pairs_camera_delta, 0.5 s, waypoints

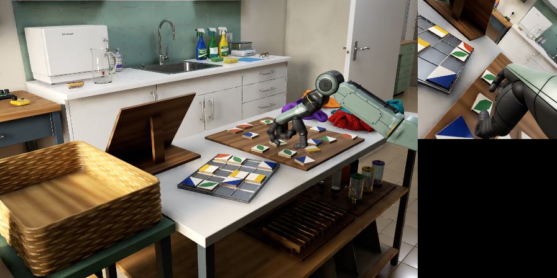R 267 28 1285, 2 95 32, -79 -18 59, 31, tips 22 21 130, 21 91 132, 8 52 89, -13 48 79. Base. Camera 488, -2 -95 -32

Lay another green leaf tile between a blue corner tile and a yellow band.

position x=+1 y=+24 z=+7 rotation rx=+0.3 ry=+0.1 rz=-0.1 grip=+1 thumb thumb_x=+0 thumb_y=+0 thumb_z=+1 index index_x=+0 index_y=+0 index_z=+0 middle middle_x=+0 middle_y=+0 middle_z=+0 ring ring_x=+0 ring_y=+0 ring_z=+0 | base forward=+0 left=+0 turn_left=+0.0
